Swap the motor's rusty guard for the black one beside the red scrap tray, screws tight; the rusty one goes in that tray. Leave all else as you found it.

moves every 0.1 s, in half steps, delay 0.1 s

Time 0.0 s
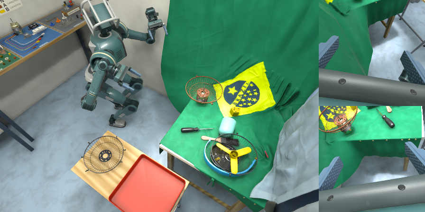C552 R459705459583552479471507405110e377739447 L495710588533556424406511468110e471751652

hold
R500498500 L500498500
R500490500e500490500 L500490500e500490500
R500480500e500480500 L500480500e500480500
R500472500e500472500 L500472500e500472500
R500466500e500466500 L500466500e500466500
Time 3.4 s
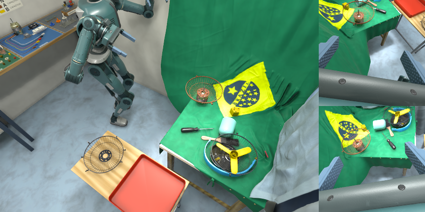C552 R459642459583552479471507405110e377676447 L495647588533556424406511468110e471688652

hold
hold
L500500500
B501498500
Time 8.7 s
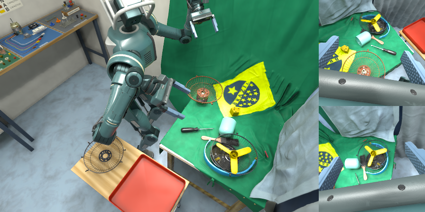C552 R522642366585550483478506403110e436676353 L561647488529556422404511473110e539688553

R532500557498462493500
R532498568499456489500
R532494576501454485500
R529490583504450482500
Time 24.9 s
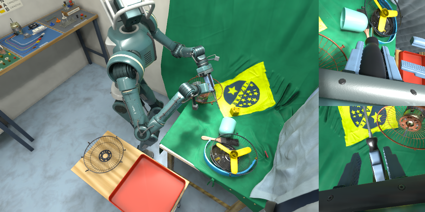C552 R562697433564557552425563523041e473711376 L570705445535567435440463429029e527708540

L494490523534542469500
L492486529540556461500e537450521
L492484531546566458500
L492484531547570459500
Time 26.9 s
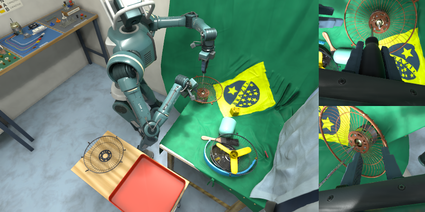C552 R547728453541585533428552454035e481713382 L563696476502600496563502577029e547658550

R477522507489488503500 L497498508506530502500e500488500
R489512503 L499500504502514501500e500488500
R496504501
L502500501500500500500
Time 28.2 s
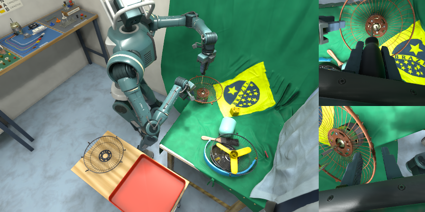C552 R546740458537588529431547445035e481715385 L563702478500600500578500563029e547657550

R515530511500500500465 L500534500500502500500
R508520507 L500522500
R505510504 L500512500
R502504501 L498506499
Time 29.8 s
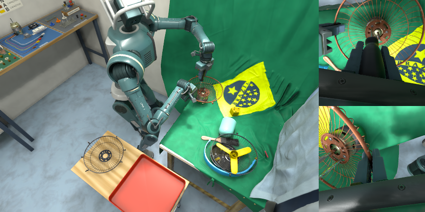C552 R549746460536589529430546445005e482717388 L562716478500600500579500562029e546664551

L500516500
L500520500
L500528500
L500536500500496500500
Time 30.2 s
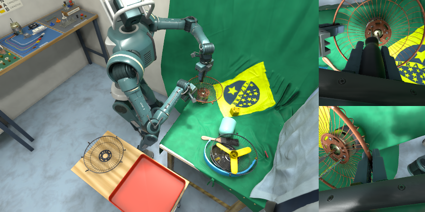C552 R549747460537588529430547445005e482717388 L562717478500600500579500562029e546665551

L499538502500478500500
L501538503500454500500
L501538503500430500500
L501538503500414500500
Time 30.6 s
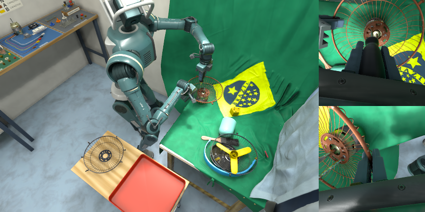C552 R549747460537588529430547446005e481717388 L562717478500600500562500578029e546666551

L501538504500406500500
L501538504500404500500
L501538504499400502500
L501538504499394502500
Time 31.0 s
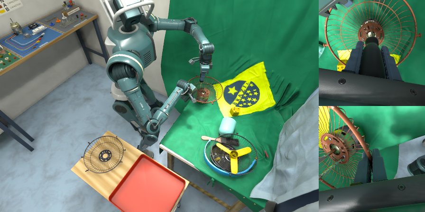C552 R549747460536588529430547445005e481717388 L562717478500600500500500600029e546667551

L501538504499388502500
L499538502500384500500
L499534502500378500500
R501496503501498498500 L499528504499380502500
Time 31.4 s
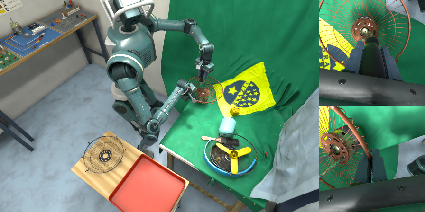C552 R548747460536589529430546446005e482717388 L562717478501600500427501568029e546669551

L501522504499380502500e494530500
L499514502501380503500
L499512502501380503500
L499508502499380502500
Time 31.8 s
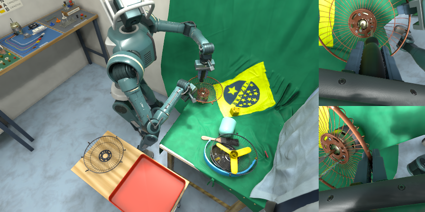C552 R549747460536589529430546445005e482717388 L563717478501600500401501485029e545673550

L499508502499380502500
R501498503 L498508499501380503500e498504499
L498508499501382503500
R501498503 L498508499500382500500
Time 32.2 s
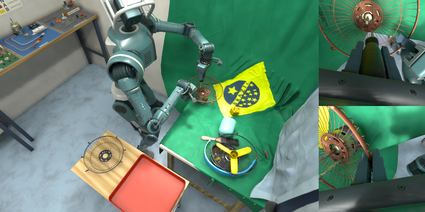C552 R549746460536589529430546445005e482716388 L563717478500600500450501413029e545675550

L498508499499380502500e499504502
L500508500499380502500e503490505
L500508500499380502500
L500508500499382502500
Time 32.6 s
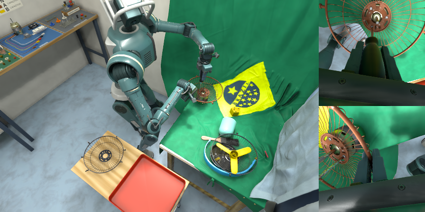C552 R549746460536589529430546445005e482717388 L563717478500600501537501407029e545674550

L498508499500394500500
L498508499500410500500
L500506500498446499500
hold
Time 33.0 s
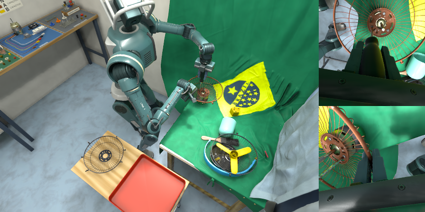C552 R549746460536589529430546445005e482717388 L562717478500600501589500454029e544676549

L500506500498496499500
hold
hold
L500498500
L500488500500504500500e505480504
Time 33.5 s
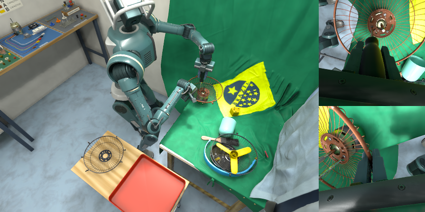C552 R549746460536589529430546445005e482717388 L562717478500600500591500458029e544677549

L501478496500522500500e508468501
L501478496500546500500e507470498
L502486494500574500500
L504494493500592500500
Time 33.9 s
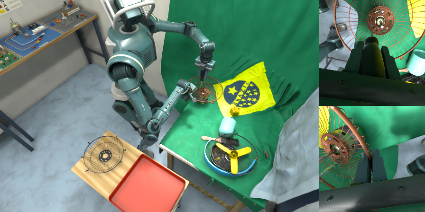C552 R549746460536589529430546445005e482716388 L563714478500600500581500442029e545672549

L505498491500602500500
L507498492498604499500
L505498491498602499500
L504498493500604500500
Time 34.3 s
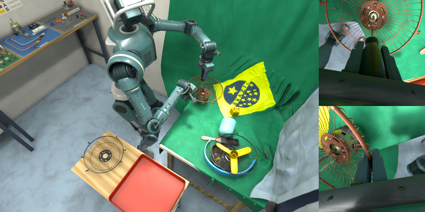C552 R549746460536589529430546445005e482716388 L564713476500600500521500402029e546669548

L506498494500604500500
L506498494498604499500
L506498494498604499500
L508498496501604498500
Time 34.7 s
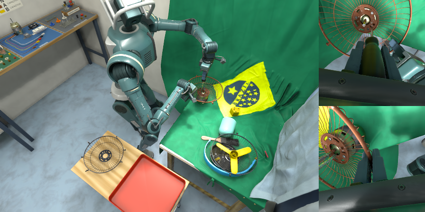C552 R549746460536589529430546445005e482716388 L565713474500600500445500416029e547666546

L508498496501604498500
L506498496498604499500
L508498496498604499500
L508498496500604500500
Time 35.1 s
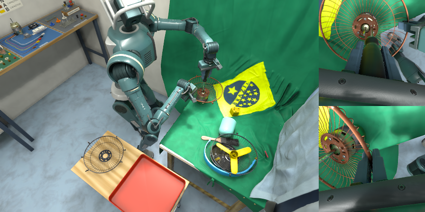C552 R549746460536589529430546445005e482716388 L567712473500600500402500480029e547664545

L508498494500604500500
L508498496500604500500
L509498499501604498500
L509498499499604497500
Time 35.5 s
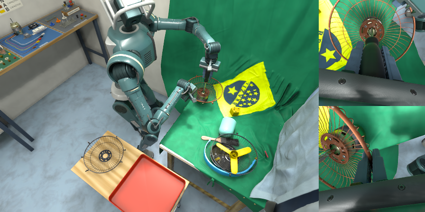C552 R549746460536589529430546445005e482716388 L569712472500600500417500555029e547662544

L509498497498604499500
L509498499500602500500
L509498499500604500500
L509498499500606500500
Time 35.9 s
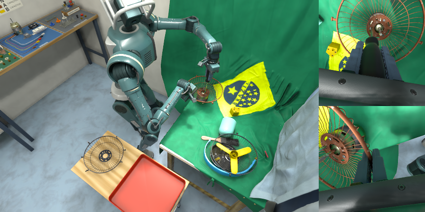C552 R549746460536589529430546445005e482716388 L571712472500600500480500598029e548661543

L511498499501604498500
L509496499501600498500
L508496501500582500500
L506498500500558500500
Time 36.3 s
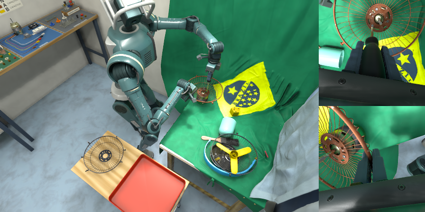C552 R549746460536589529430546445005e482716388 L573711472500600500555500583029e548660542

L502500501500530500500
L500500500500510500500
hold
hold
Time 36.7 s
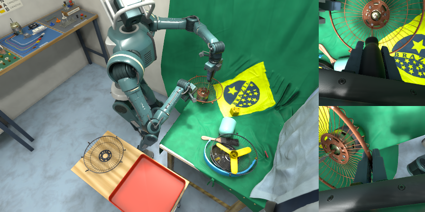C552 R549746460536589529430546445005e482716388 L574711472500600501576500565029e548659542

hold
hold
hold
L497498501
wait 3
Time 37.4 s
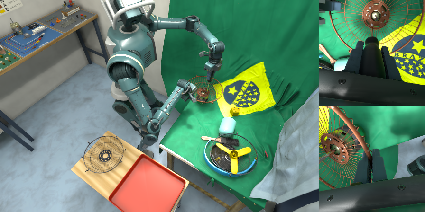C552 R549746460536589529430546445005e482716388 L574711472500600500576500565029e548659542

L500506500
L500514500
L499518502
L499518502
L500516500
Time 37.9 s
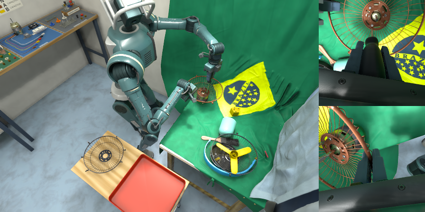C552 R549746460536589529430546445005e482716388 L574714472500600500576500566029e548660542

L500514500
L498516499
L500520500
L500524500
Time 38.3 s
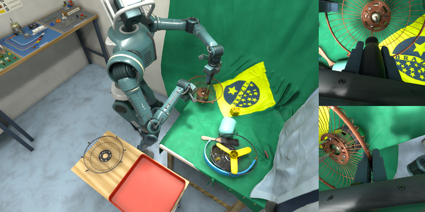C552 R549746460536589529430546445005e482716388 L574717472500600500576500565029e547662542

L499532502500496500500
L501534503500478500500
L501534503500454500500
L501534503500430500500
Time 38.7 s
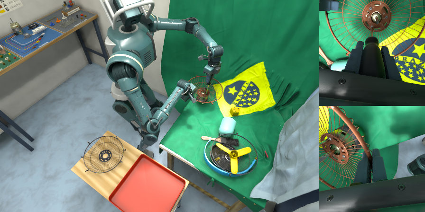C552 R549747460536589529430546446005e482716388 L573717472500600501571500570029e547662542

L501534503500414500500
L501534503500408500500
L501534503500404500500
L501534504497398501500
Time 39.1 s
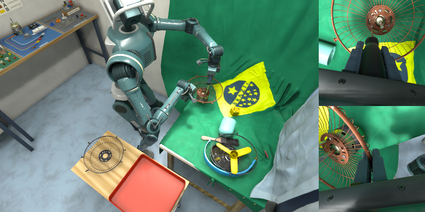C552 R549747460536589529430546446005e482716388 L573717472500600501521499598029e547663541

L503534505497394501500
L501534503499388502500
L501534503499384502500
L501530504499378502500e496528505
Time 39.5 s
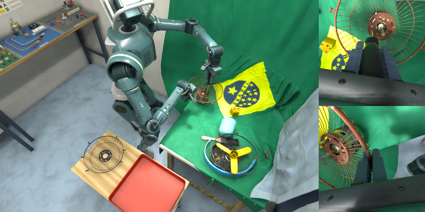C552 R549747460536589529430546445005e482716388 L574717472500600500450500586029e547664542

L501524504499380502500e496526505
L499518502499380502500e497522503
L499512502499380502500
L499508502499380502500
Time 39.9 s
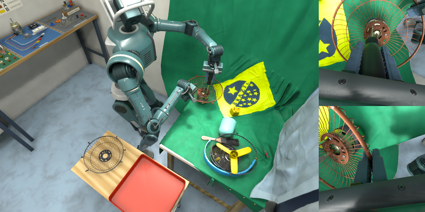C552 R549747460536589529430546445005e482717388 L574717472500600500401501513029e547667542

L499506502499380502500
L499504502499380502500
L497504501501380503500
L498504499501380503500
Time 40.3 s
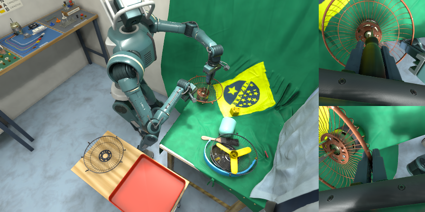C552 R549746460536589529430546445005e482717388 L574717472501600499427500431029e547669542

L500504500499380502500
L500504500499380502500
L500504500500380500500
L500504500500380500500e496520494
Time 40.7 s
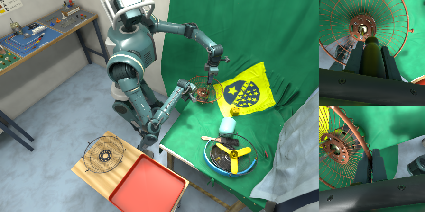C552 R549746460536589529430546445005e482717388 L574717472500600500509500400029e546671542

L500504500500382500500
L500504500500392500500
L500504500500410500500
L500502500500448500500
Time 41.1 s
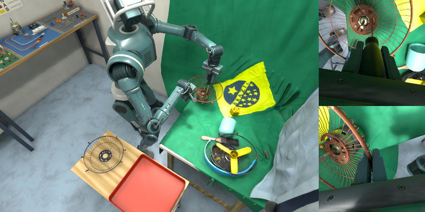C552 R549746460536589529430546445005e482717388 L573717472500600500581500441029e545675540

L502502501500482500500
hold
hold
L500492500
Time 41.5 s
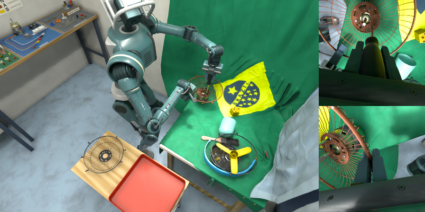C552 R549746460536589529430546445005e482717388 L573717472500600500592500461029e545676540

L499484502500504500500
L501478503500524500500
L503480505500548500500e507468511
L504488508500572500500
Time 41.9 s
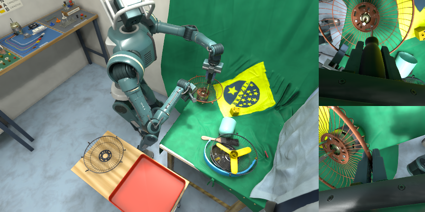C552 R549746460536589529430546445005e482717388 L574714472500600500589500454029e546674540

L506494508498592499500
L504498508500600500500
L504498508501600498500
L503498509499602497500
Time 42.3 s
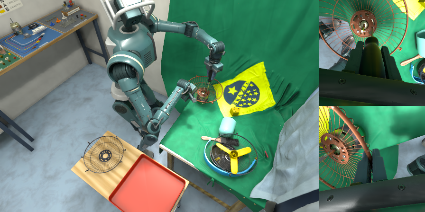C552 R549746460536589529430546445005e482717388 L574713474500600500544500410029e547669542

L503498509500602500500
L503498509500602500500
L502498507500600500500
L501498509500602500500
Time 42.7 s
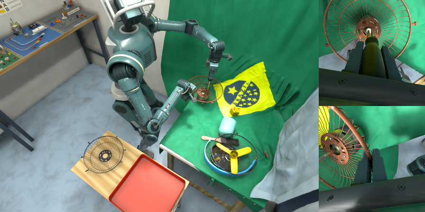C552 R549746460536589529430546445005e482717388 L575713476500600500469500405029e547667545

L501498509500602500500
L501498509500602500500
L499498508498602499500
L499498510498600499500
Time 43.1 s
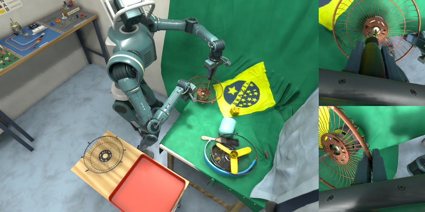C552 R549746460536589529430546445005e482717388 L576712478500600500411500454029e547665546

L499498510501602498500
L499498508501602498500
L499498508500600500500
L499498510500602500500
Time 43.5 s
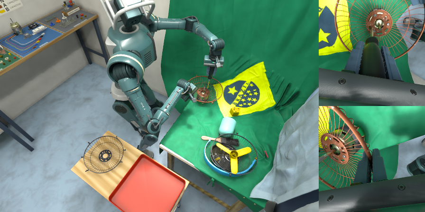C552 R549746460536589529430546445005e482717388 L576712480501600500404501528029e547663549

L497498509500602500500
L497498509500602500500
L497498509500602500500
L497498509500600500500
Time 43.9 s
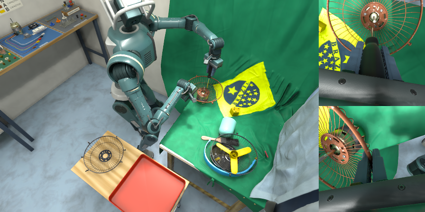C552 R549746460536589529430546445005e482717388 L575712482500600500451500587029e547662551

L497498509501600498500
L495496509501602498500
L495496509500598500500
L496498507500578500500
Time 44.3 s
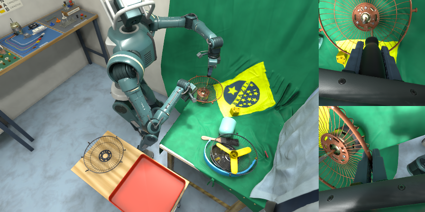C552 R549746460536589529430546445005e482717388 L574711484501600500526499597029e546661553

L498500506500556500500
L499500502500530500500
L500500500500510500500
hold
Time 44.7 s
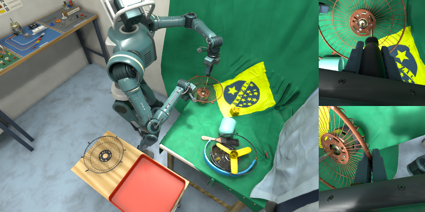C552 R549746460536589529430546445005e482717388 L574711485500600500565500576029e546661555

hold
L498506499
L496516499
L496520499
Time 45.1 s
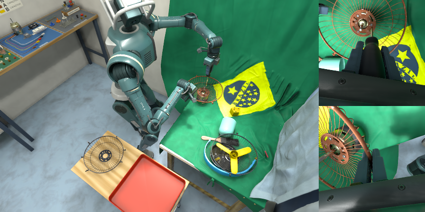C552 R549746460536589529430546445005e482717388 L574712485500600500565500576029e546661554

L498518499
L500514500
L500514500
L500516500
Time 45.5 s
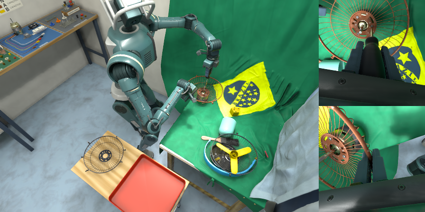C552 R549746460536589529430546445005e482717388 L573716485500600500565500576029e546663554

L500520500
L500526500
L500534500500496500500
L500536500500476500500
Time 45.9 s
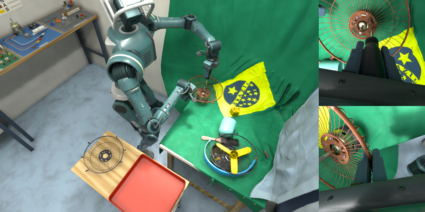C552 R549746460536589528430546445005e482717389 L573717484500600501565499576029e546664554

L499536502498454499500
L501536503497432501500
L501536503497414501500
L501536503499406502500
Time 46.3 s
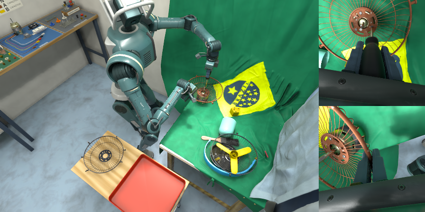C552 R549746460536589528430546445005e482717389 L573717484500600501531499595029e546664554

L499536502499404502500
L501536503499400502500
L499536502499394502500
L499536502499388502500
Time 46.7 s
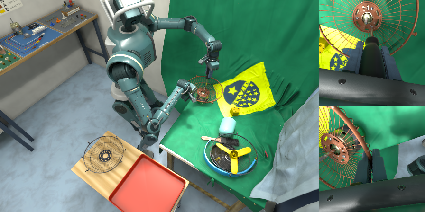C552 R549746460536589528430546445005e482717389 L574717484500600501463499593029e546665553

L499536502497384501500
L499532502497380501500
L499526502499380502500
L499520502499380502500
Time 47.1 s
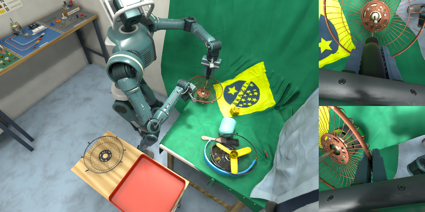C552 R549746460536589528430546445005e482717389 L574717484500600500405500532029e546667553

L499514502499380502500
L499510502499380502500
L497508501499380502500
L497506501499380502500
